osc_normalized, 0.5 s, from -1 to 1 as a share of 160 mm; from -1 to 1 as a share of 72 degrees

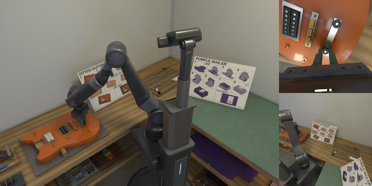R 277 408 941, 0 -1 -100, 65 -76 0, 18. Base. Camera -783 451 1869, 75 -31 -59, -40 -91 -4

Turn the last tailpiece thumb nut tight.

[0.002, 0.000, -0.001, 0.001, -0.002, -0.332, 1.00, 0.000, 0.000, 0.000]
